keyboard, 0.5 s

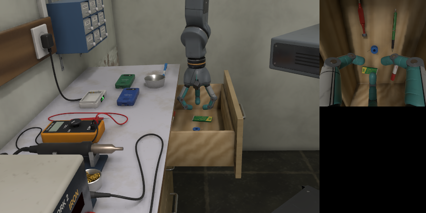R 103 451 1025, 0 100 0, -80 0 60, 41, tips 0 -28 133, 25 14 132, -25 14 132. Camera 552, -3 39 92, 100 7 0

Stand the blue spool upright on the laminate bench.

> a5 f64 s3 e14
